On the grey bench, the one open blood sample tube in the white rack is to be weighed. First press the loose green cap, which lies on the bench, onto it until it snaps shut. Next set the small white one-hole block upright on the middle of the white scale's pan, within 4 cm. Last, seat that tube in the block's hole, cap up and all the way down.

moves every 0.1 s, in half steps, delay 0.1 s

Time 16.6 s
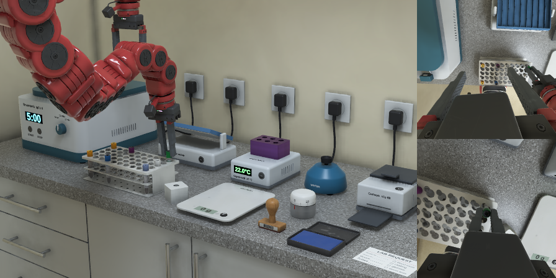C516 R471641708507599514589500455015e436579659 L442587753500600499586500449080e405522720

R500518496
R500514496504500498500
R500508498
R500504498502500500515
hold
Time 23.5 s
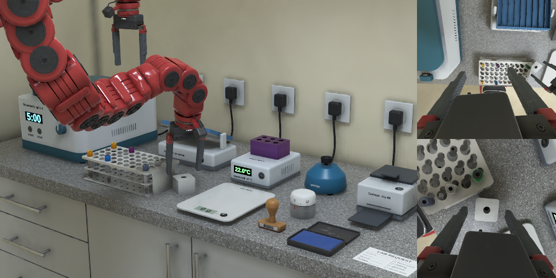C516 R481650695491597524594500535072e449585647 L442587753500600500586500449080e405521720

R500544502
R500534502
R500520500
hold
hold
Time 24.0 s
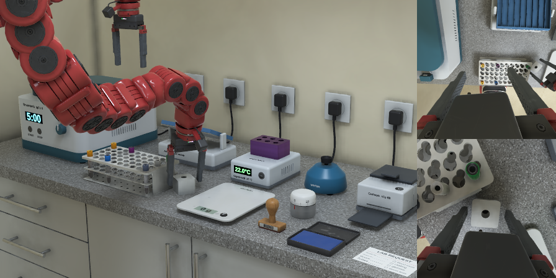C516 R481657696491597524594500535072e451588646 L442587753500600500586500449080e405521720

R498498498500500500460
R498498498500500500460
R500498498500500500460
R500498498500500500460
R500496498500500500490
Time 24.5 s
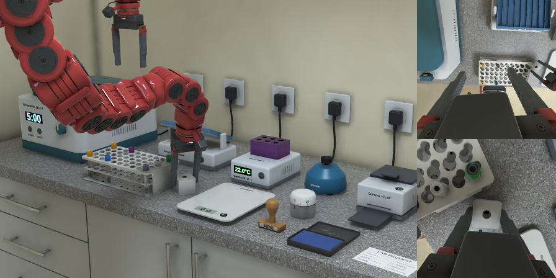C516 R481657696491597524594500535050e451588646 L442587753500600500586500449080e405521720

R498496498500500500490
R498496498500500500490
hold
R498498498
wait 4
R500480498
R504460496500502500500
R517436484500510500500
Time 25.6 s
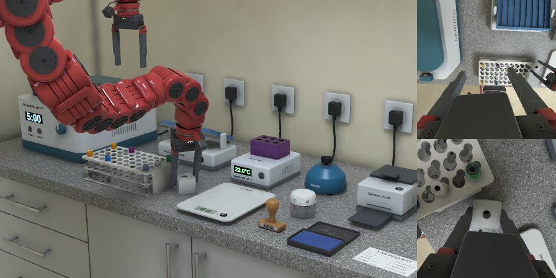C516 R481656696491597524594500535049e451588646 L442587753500600500586500449080e405521720

R533426471500520500500
R554440455500532500500
R567464441500540500500
R578484434500546500500e532496473 Le502494500
R582494432500548500500e533494471 Le506494499
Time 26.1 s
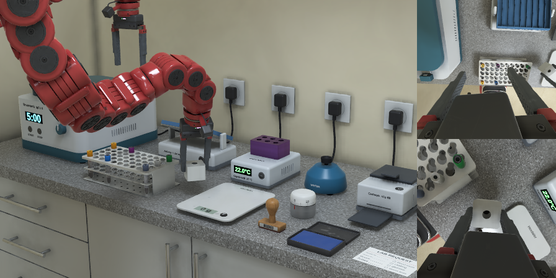C516 R490645688495597526598500518049e451584645 L442587753500600500586500449080e405521720

R582494432500548500500e537494470
R580496430500548498500e539498468
R578498432500546498500e539502468 Le506496501
R570504437500542498500
R552518455500532500500
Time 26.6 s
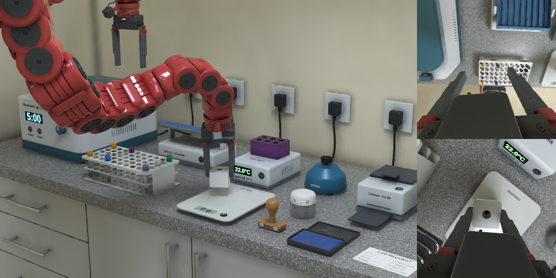C516 R507645675504597526599500485049e458584639 L442587753500600499586500449080e405522720

R531538471
R513540485
R503532494
R498518498
hold
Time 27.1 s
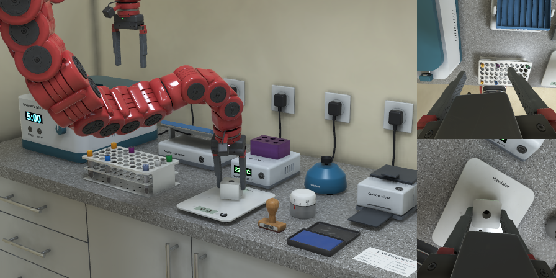C516 R512652670506597525597501474049e462587634 L442587752500600500586500449080e405522720

hold
hold
R498498498500500500519
hold
hold
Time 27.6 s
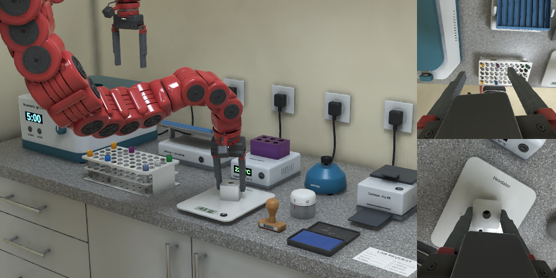C516 R512653670506597525597500474062e462588634 L442587753500600500586500449080e405522720

hold
R498494498
R498482498
R496464500
R489438507500502500500
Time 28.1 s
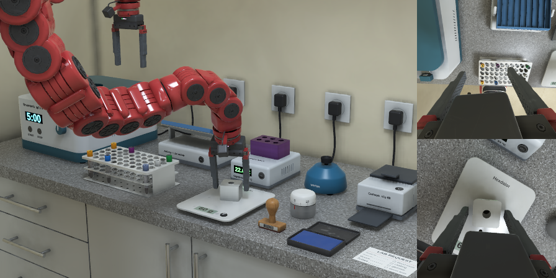C516 R512651670506597525596500474068e461587635 L442587753500600500586500449080e405522720

R478418518500504500500
R457416538502506498500
R435428557502508498500
R417454574502510498500
R407474581502512500464
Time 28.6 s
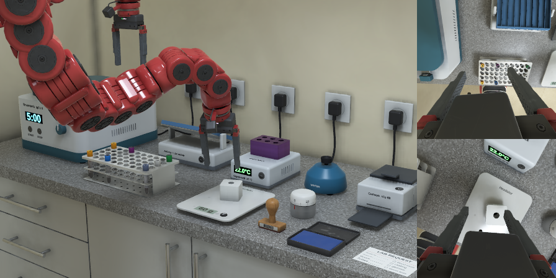C516 R505637676508596526595500470068e455581641 L442587752500600500586500449080e405522720

R402490584502512500500
R402496584504512500500
R402498584504514500500
R401500582504514500500
R405502579504512500500e434510528 Le502494500
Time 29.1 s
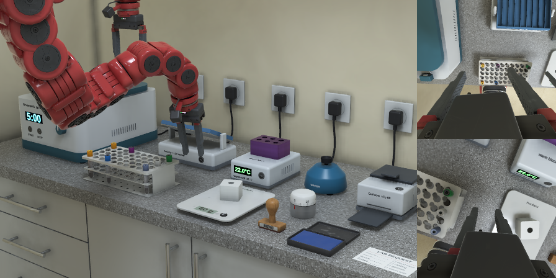C516 R486636694511596527592500462032e438579650 L442587753500600500586500449080e405522720

R415502573504510498500e444514523
R433500557502508498500e460510522
R454500539502506500500
R474498521502504500500
R489496509
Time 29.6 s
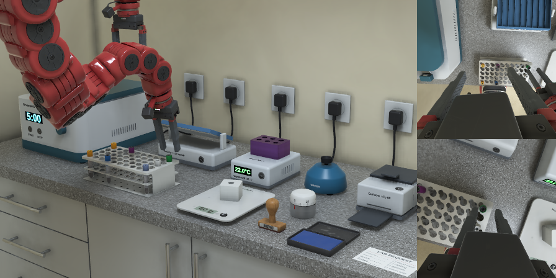C516 R471637707514595527590500456032e426581655 L442587753500600500586500449080e405521720

hold
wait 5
R500498496
hold
hold
hold
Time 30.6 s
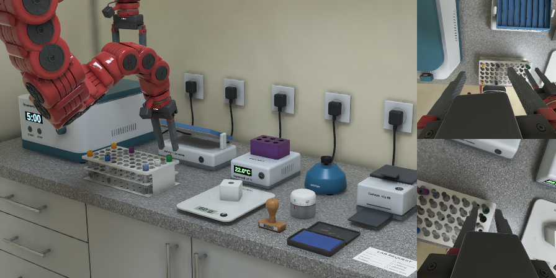C516 R471636707514595527589500455032e426581655 L442587753500600500586500449080e405521720

R500512498
R500528500
R500538500
R500538500
R500526500
hold
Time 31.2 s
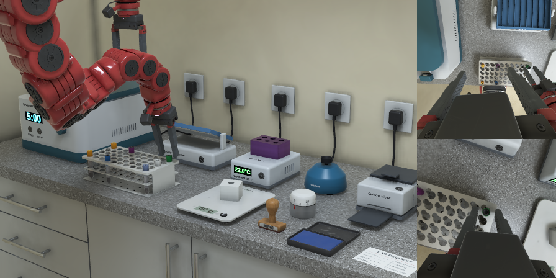C516 R471642708514595527589500455032e426583654 L442587753500600500586500449080e405521720

R498504498
R498500496500500500468
hold
hold
R500498498
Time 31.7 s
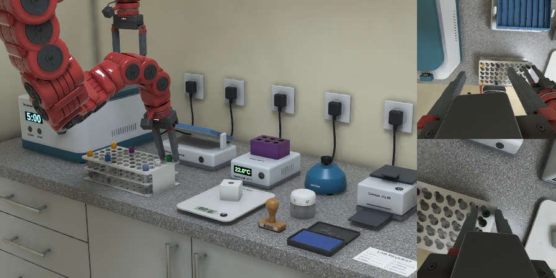C516 R471644708514595527589500455024e427585654 L442587753500600500586500449080e405521720

hold
hold
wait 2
R498478498
R498456498
R498428498
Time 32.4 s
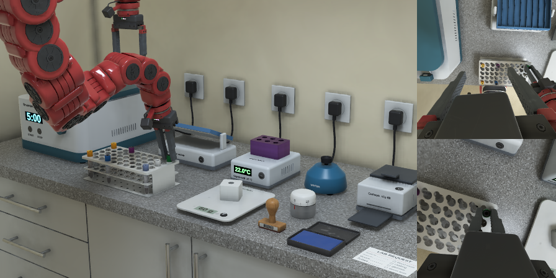C516 R471643708514595527589500455015e427584654 L442587753500600500586500449080e405521720

R500408498
R504390496
R511386491
R537412464500502500500
R568444437500504500500e546468496
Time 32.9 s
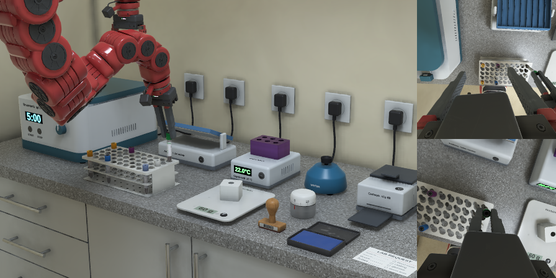C516 R472624707514595528589500455015e427573658 L442587753500600500586500449080e405521720

R592474413500506500500e558480478 Le502494500
R605490401498508500500e570488471 Le502494500
R609498399500508500500e579500468
R609500399500508500500e587506463
R607502399500508500500e590506457
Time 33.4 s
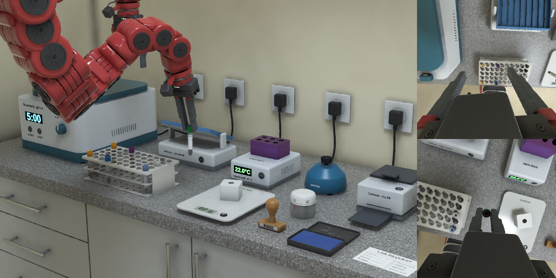C516 R489619692515595527588500452015e437571654 L442587753500600500586500449080e405521720

R605502399498508500500e590504455
R594510411498508500500e582508456
R579522424e570514457
R552532451
R526536473
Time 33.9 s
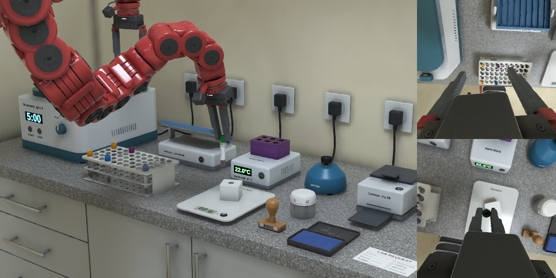C516 R509621673516595525585500447015e453573645 L442587753500600500586500449080e405521720

R507528489
hold
hold
hold
hold
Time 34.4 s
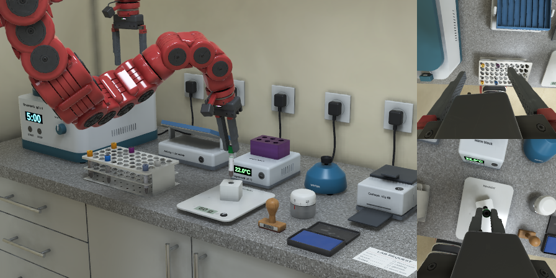C516 R513627670516595526585500447015e456576642 L442587753500600500586500449080e405521720

hold
hold
hold
R496498498
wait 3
R498504498504502498500
R498510498508502497500
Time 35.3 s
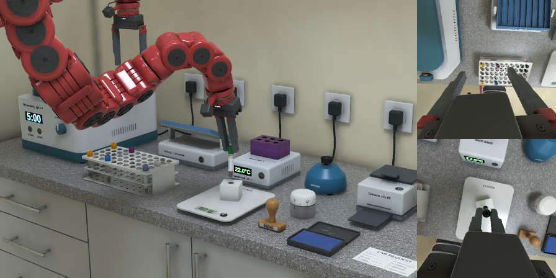C516 R512627670516595526585500447015e455576642 L442587753500600500586500449080e405521720

R496516498510502497500
R498520498510500497500
R498526498
R498532498504500498500
R498540498
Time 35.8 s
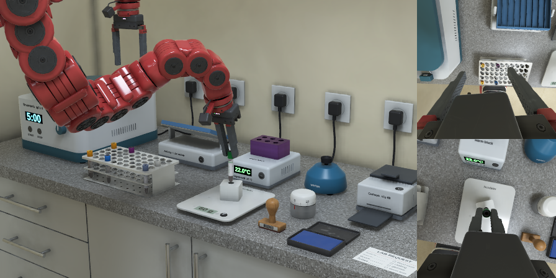C516 R512631670518594530584501446015e453579640 L442587753500600500586500449080e405521720

R498544498
R498538500
R498530498
R498516498
hold
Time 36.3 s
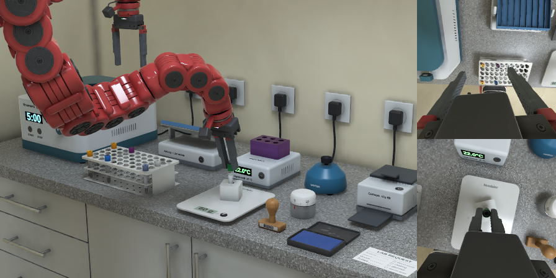C516 R512639670518593531584501446015e452584638 L442587753500600500586500449080e405521720

hold
hold
R498498498500500500521
hold
hold
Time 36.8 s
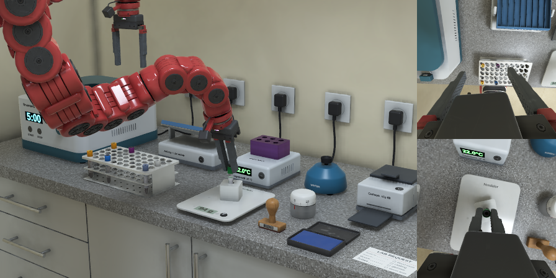C516 R512640670518593531584501446025e452585638 L442587753500600500586500449080e405521720

hold
R500494500500500500524
R500482500
R498464498500500500530
R491438491
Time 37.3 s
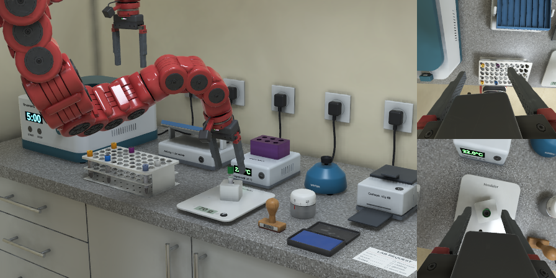C516 R512639670518593531584501446060e452584638 L442587753500600500586500449080e405521720

R480420482e490458517
R465414471498500498500e470446525
R454422464e460444526
R452440464e464452522
R463460469e471468513
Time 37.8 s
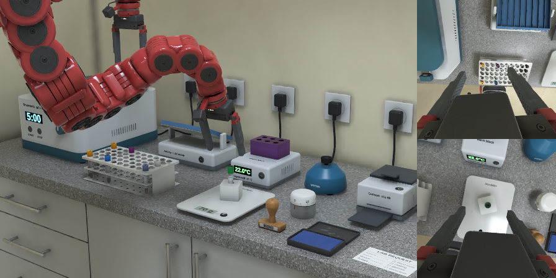C516 R508625667520593531584500446080e448576642 L442587753500600500586500449080e405521720

R476476480e485480508
Re494490505
hold
hold
hold
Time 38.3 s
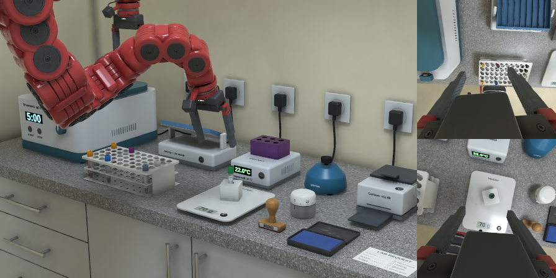C516 R504620663519593530584500446080e444572644 L442587753500600500586500449080e405520720

hold
hold
R498498498
hold
hold
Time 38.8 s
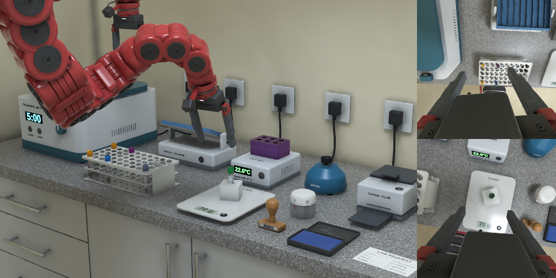C516 R503620663519593530584500446080e444571644 L442587753500600500586500449080e405521720

hold
hold
hold
hold
hold
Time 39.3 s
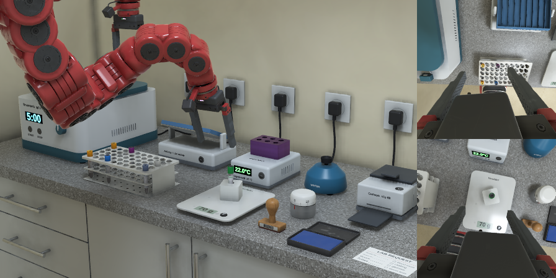C516 R503620663519593530584500446080e444571644 L442587753500600500586500449080e405521720

done
